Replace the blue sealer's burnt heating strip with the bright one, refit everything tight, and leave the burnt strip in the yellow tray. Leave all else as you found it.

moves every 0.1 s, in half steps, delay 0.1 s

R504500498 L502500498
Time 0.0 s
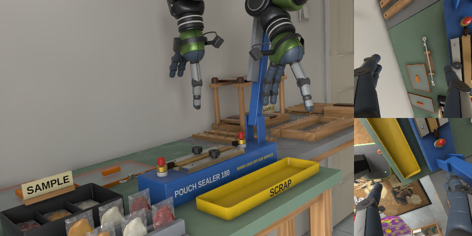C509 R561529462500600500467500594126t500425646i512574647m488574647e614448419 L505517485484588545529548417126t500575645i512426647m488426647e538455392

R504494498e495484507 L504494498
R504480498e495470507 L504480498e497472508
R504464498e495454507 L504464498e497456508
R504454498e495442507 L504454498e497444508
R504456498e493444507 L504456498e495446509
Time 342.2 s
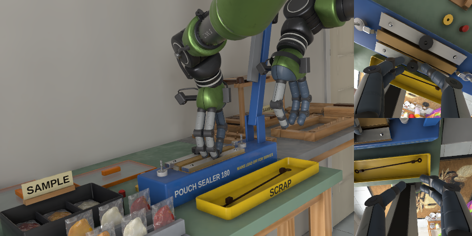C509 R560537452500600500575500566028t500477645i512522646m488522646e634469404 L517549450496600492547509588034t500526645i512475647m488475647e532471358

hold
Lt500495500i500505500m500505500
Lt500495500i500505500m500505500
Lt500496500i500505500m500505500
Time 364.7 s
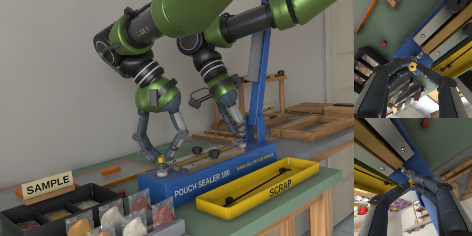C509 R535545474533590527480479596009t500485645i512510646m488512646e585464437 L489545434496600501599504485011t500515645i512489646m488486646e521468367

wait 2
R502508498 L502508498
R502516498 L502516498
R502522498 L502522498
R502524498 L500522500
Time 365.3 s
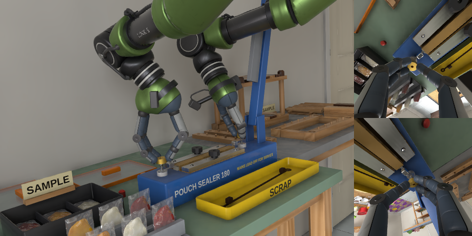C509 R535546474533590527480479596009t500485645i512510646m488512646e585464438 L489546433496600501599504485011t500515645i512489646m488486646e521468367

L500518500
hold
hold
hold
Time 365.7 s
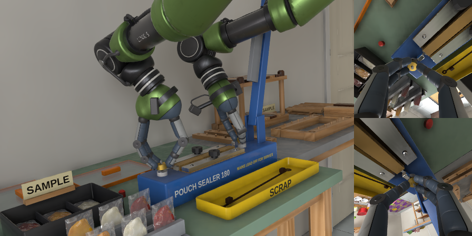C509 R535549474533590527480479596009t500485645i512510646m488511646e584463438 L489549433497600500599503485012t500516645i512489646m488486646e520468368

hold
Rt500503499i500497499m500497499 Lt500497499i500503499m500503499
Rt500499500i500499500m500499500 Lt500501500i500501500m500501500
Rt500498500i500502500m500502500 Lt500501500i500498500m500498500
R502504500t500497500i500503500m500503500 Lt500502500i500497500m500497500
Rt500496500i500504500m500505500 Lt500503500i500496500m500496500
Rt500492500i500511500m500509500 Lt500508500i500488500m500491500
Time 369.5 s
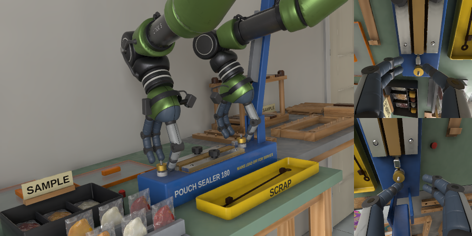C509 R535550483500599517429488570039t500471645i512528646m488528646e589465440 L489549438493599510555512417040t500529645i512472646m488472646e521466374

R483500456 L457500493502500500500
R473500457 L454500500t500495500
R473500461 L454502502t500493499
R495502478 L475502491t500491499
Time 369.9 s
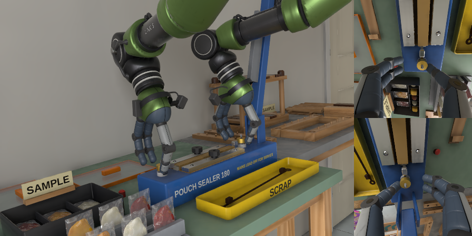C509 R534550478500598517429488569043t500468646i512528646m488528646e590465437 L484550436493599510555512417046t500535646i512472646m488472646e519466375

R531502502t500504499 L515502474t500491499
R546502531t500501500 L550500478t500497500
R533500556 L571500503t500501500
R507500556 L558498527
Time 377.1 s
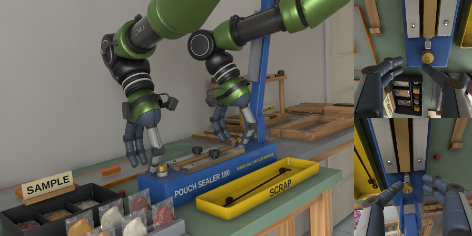C509 R533550476500598517429488569039t500472646i512528646m488528646e591466436 L481550435494599510555512417037t500526645i512472646m488472646e519466373

R496500547 L544500531
R482502520 L507502527
R484504486 L478504505
R490502467 L466504486
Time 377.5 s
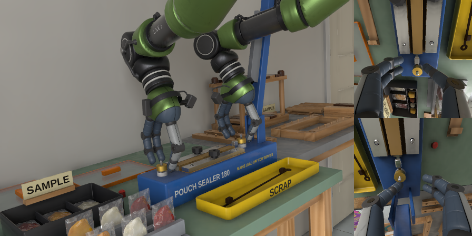C509 R535550483500599517429488570040t500471646i512528646m488528646e589465439 L489550438493599510555512417040t500529645i512472646m488472646e521466373

R487500457 L460502487
R477500457t500501500 L453500496t500496500
R473500459 L452500502t500494500
R482502468t500504499 L460502499t500492499
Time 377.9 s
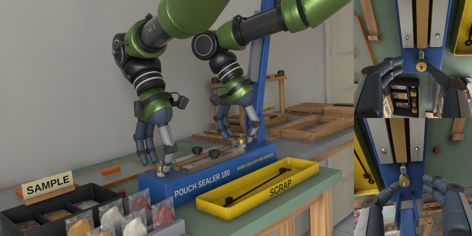C509 R534550479500598517429488569043t500467646i512528646m488528646e590465437 L485550436494599510555512417046t500535646i512472646m488472646e519466374

R513502490t500505499 L494502483t500490499
R542502515t500502499 L535502472
R542502545 L563500490t500499500
R521500560t500499500 L571500518t500502500
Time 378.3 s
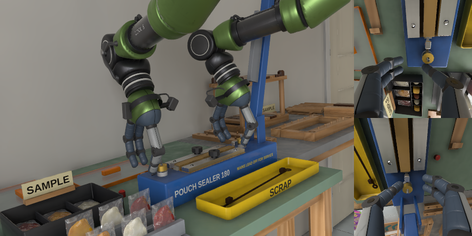C509 R533550476500598517429488569039t500471645i512528646m488528646e591466436 L481550435494599510555512417037t500526645i512472646m488472646e519466373

R496500547 L542500531t500503500
R482502520 L507502527t500502500
R484504488 L478504505
R490502467 L466504486
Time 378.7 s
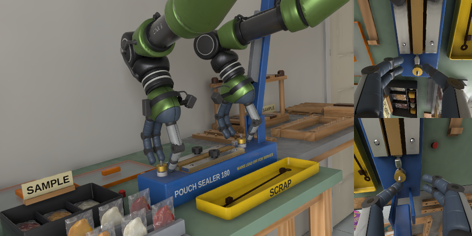C509 R535550483500599517429488570040t500471645i512528646m488528646e589465439 L489550438493599510555512417040t500529645i512472646m488472646e521466374

R487502457 L460502487
R477500457t500501500 L453500496
R473500459 L454500502t500494499
R482502468t500505500 L459502497t500492499
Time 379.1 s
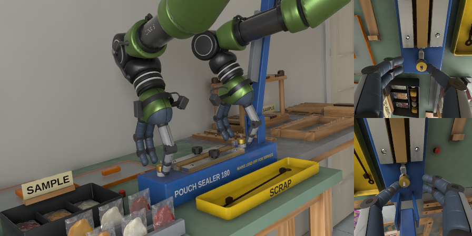C509 R534550479500598517429488569043t500467646i512528646m488528646e590465437 L485550436494599510555512417046t500535646i512472646m488472646e519466374

R513502490 L494502483t500490499
R542502515t500502500 L533502474t500492499
R542502545 L563500490t500499500
R522500562t500499500 L573498517t500502500
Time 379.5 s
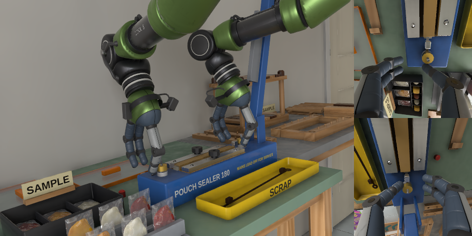C509 R533550476500598517429488569039t500472646i512528646m488528646e591466436 L481550435494599510555512417037t500526645i512472646m488472646e519466373

R503500556 L554500530t500503500
Lt500502500
hold
hold
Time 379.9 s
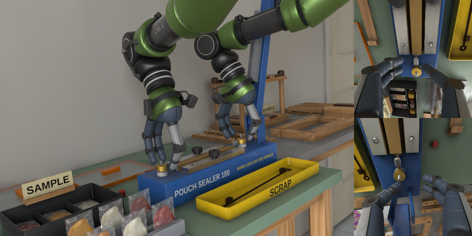C509 R536550484500599517429488570040t500471646i512528646m488528646e590465440 L490550437493599510555512417039t500529645i512472646m488472646e522467373

hold
L503500496
hold
hold
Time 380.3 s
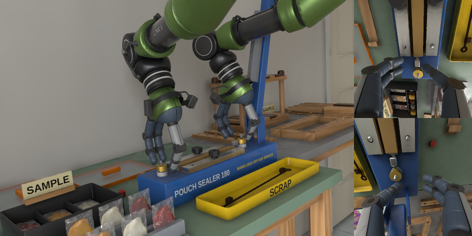C509 R535550485500598517429488570040t500471646i512528646m488528646e589465440 L490550438493599510555512417040t500529645i512472646m488472646e522467373

hold
L500502500
hold
hold
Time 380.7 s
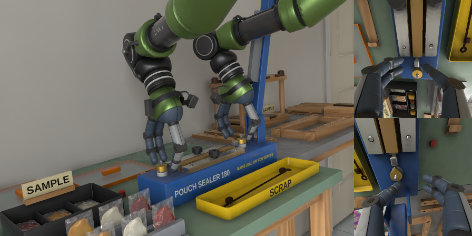C509 R535550485500598517429488570040t500471646i512528646m488528646e589465440 L491550438493599510555512417040t500529645i512472646m488472646e522467373

L504500498
hold
hold
hold
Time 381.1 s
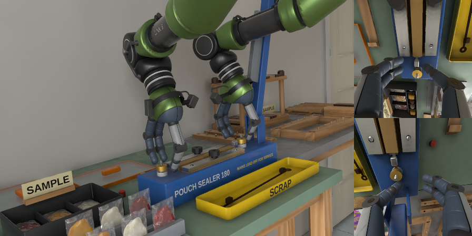C509 R535550485500598517429488570040t500471646i512528646m488528646e589465440 L491550438493599510555512417040t500529645i512472646m488472646e522467373

R493502491 L490502501
R488502481 L480502500
R490502469 L469502492
R495502460 L464502482
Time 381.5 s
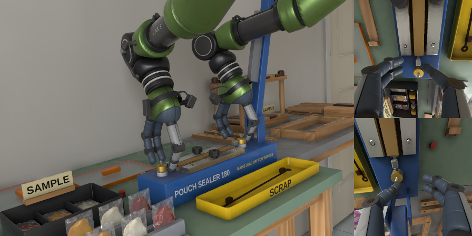C509 R534550484500598518429488570040t500471646i512528646m488528646e589465440 L489550438493599510555512417040t500529645i512472646m488472646e521466373

R489502457 L460502487
R475500459 L453500498t500497500
R471500461 L454500502t500495500
R480500468t500504499 L462502499t500493499
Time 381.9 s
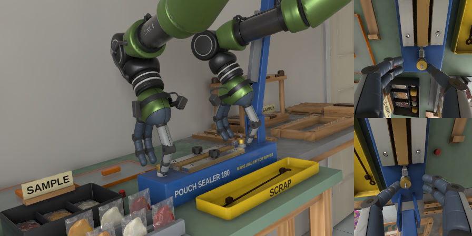C509 R533550478500598517429488569043t500468646i512528646m488528646e590465437 L484550436494599510555512417046t500535646i512472646m488472646e519466374

R513502490 L496502484t500491499
R542502515 L535502474t500493499
R542502545t500500501 L563500490t500499500
R520500562t500499500 L569498518t500502500
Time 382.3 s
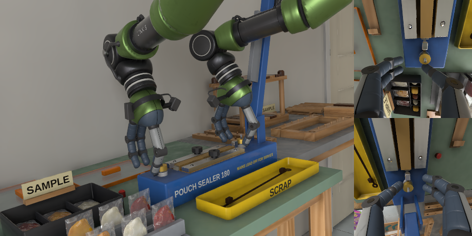C509 R534550477500598517429488569039t500471645i512528646m488528646e591466436 L483550434494599510555512417037t500526645i512472646m488472646e519466373

R496500549 L542500531
R482502520 L507502527t500502500
R484504486 L478504505
R490502465 L466504486
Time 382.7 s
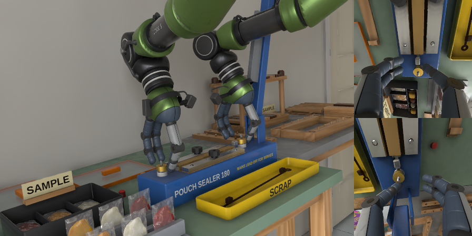C509 R535550483500599517429488570040t500470645i512528646m488528646e589465440 L489550438493599510555512417040t500529645i512472646m488472646e521467373

R489500457t500501500 L460502487
R477500457 L455500495
R473500461t500503500 L454500502t500494499
R482502468t500504500 L461502497t500492499
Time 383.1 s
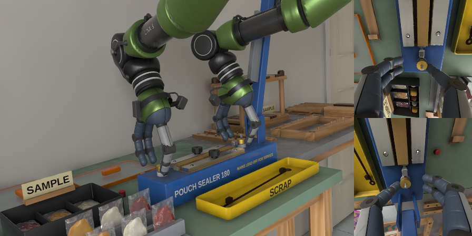C509 R533550478500598517429488569043t500468646i512528646m488528646e590465437 L484550436494599510555512417046t500535646i512472646m488472646e519466374

R513502490t500505500 L494502483t500491499
R542502515t500502500 L533502474t500493499
R542502545t500500499 L563500490t500499500
R520500562t500499500 L569500518t500502500
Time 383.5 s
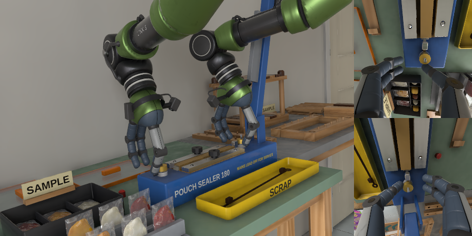C509 R534550477500598517429488569039t500471646i512528646m488528646e591466436 L482550434494599510555512417037t500526645i512472646m488472646e519466373

R496500547 L542500531
R482502520 L507502527
R484504486 L478504505
R490502467 L466504486
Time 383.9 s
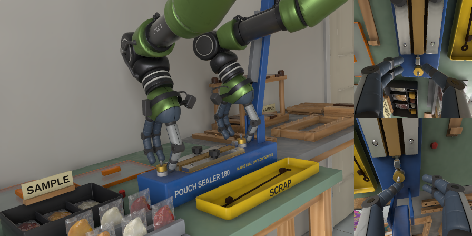C509 R535550483500599517429488570040t500471646i512528646m488528646e589465440 L489550438493599510555512417040t500529645i512472646m488472646e521466373

R487500457 L460502487
R477500457 L455500495t500497500
R473500459 L454500502t500495500
R482502468t500504499 L459502497t500492499
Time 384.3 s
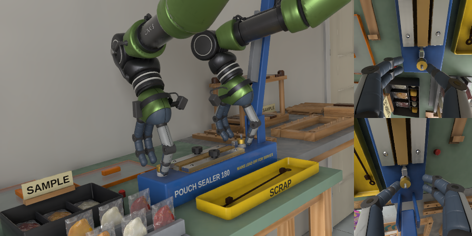C509 R533550478500598517429488569043t500467646i512528646m488528646e590465437 L484550436494599510555512417046t500535646i512472646m488472646e519466374

R513502490t500505499 L494502483t500491499
R542502515t500502499 L533502474t500492499
R542502545 L563500490t500499500
R522500562t500499500 L571498518t500502500
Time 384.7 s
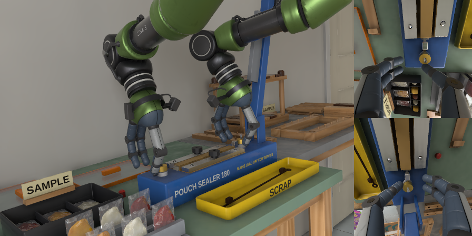C509 R534550477500598517429488569040t500471645i512528646m488528646e591466436 L482550434494599510555512417037t500526645i512472646m488472646e519466373

R496500547 L542500531
R482502520 L507502527t500502500
R484504486 L478504505
R490502467 L466504486
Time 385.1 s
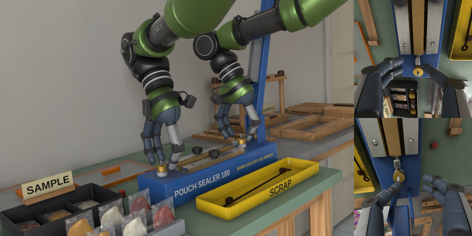C509 R535550483500599517429488570040t500471645i512528646m488528646e589465440 L489550438493599510555512417040t500529645i512472646m488472646e521466373

R487502457 L460502487
R477500457t500501500 L455500495
R473500459 L454500500t500494499
R482500468t500504500 L459502497t500492499
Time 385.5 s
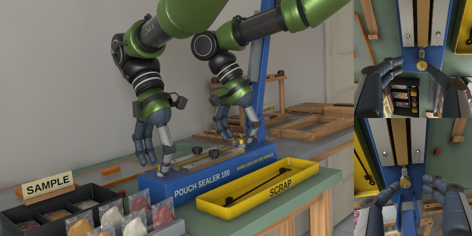C509 R533550478500598517429488569043t500467646i512528646m488528646e590465437 L484550436494599510555512417046t500535646i512472646m488472646e519466374

R513502490t500505500 L494502483t500491499
R542502515t500502500 L533502474t500492499
R542502545 L563500490t500499500
R522500562t500499500 L569500518t500502500
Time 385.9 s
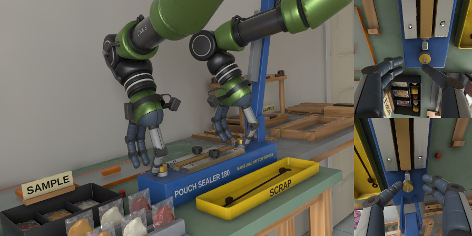C509 R534550477500598517429488569039t500471646i512528646m488528646e591466436 L482550434494599510555512417037t500526645i512472646m488472646e519466373

R496500547 L542500531
R482502520 L507502527t500502500
R484504486 L478504505
R490502467 L466504486
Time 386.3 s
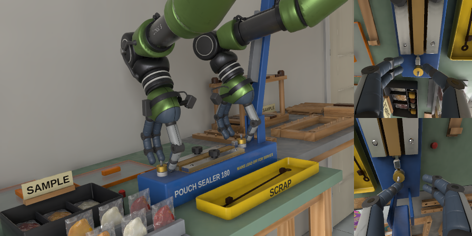C509 R535550483500599517429488570040t500471646i512528646m488528646e589465440 L489550438493599510555512417040t500529645i512472646m488472646e521466373

R487502457 L460502487
R477500457t500501500 L455500495t500496500
R473500459 L454500502t500494500
R482502468t500504499 L459502497t500492499
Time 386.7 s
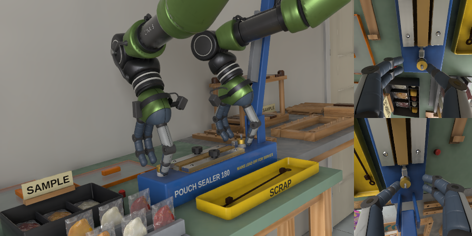C509 R533550478500598517429488569043t500467646i512528646m488528646e590465438 L484550436494599510555512417046t500535646i512472646m488472646e519466374

R513502490t500505499 L494502483t500491499
R542502515t500502499 L533502474t500493499
R542502545 L563500490t500499500
R522500562 L573500517t500502500
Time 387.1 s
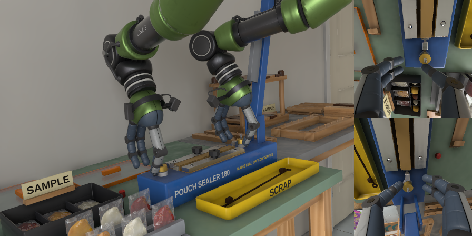C509 R534550477500598517429488569039t500471645i512528646m488528646e591466436 L482550434494599510555512417037t500526645i512472646m488472646e519466373

R503500554 L554500530
R494502537t500499500 Lt500502500
hold
hold
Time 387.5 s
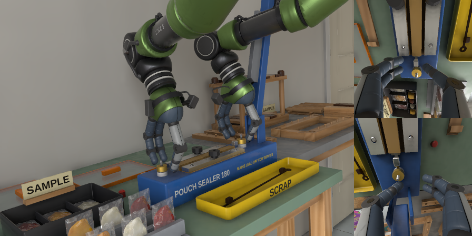C509 R536550485500599517429488570039t500471645i512528646m488528646e590465440 L491550438493599510555512417040t500529645i512472646m488472646e522467373

hold
L503500496
hold
hold
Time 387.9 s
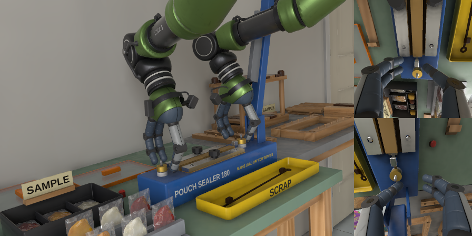C509 R535550485500598517429488570040t500471645i512528646m488528646e589465440 L491550438493599510555512417040t500529645i512472646m488472646e522467373

R493502491 L490502501
R486502484 L478502503
R488502469 L469502492
R495502460 L466502482
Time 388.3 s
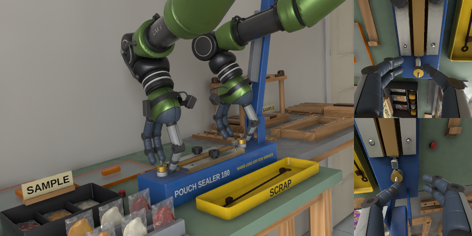C509 R534550484500598517429488570040t500471645i512528646m488528646e589465440 L489550438493599510555512417040t500529645i512472646m488472646e521466374

R488500455t500500501 L460502487
R477500457 L453500498t500497500
R471500461t500502500 L452502502t500495499
R482502468t500504499 L460502499t500493499
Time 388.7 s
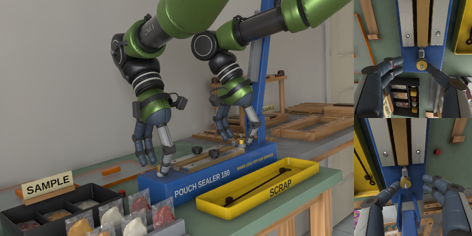C509 R533550478500598517429488569043t500467646i512528646m488528646e590465437 L484550436494599510555512417046t500535646i512472646m488472646e519466374

R513502490t500505499 L496502484t500491499
R542502517t500502500 L535500474
R542500547t500500501 L565500490t500499500
R520500562t500499500 L571500518t500502500
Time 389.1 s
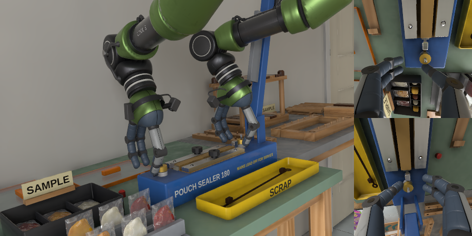C509 R534551477500598517429488569039t500471645i512528646m488528646e591466436 L482550434494599510555512417037t500526645i512472646m488472646e519466373

R496500547 L542500531
R482502520 L507502527
R484504486 L478504505
R490502465 L466504486
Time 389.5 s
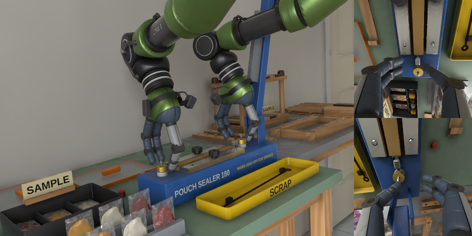C509 R535550483500599517429488570040t500471645i512528646m488528646e589465440 L489550438493599510555512417040t500529645i512472646m488472646e521466373

R487502457 L460502487
R476500455 L453500496t500497500
R473500459t500502500 L452500500t500495500
R480500468t500504500 L459502497t500493499
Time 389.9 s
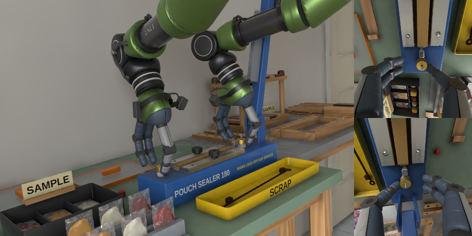C509 R533550478500598517429488569043t500468646i512528646m488528646e590465438 L484550436494599510555512417046t500535646i512472646m488472646e519466374

R513502490t500504500 L494502483t500491499
R542502517 L535502474t500493499
R542502545t500501500 L563500490t500499500
R522500562t500500499 L571500518t500502500
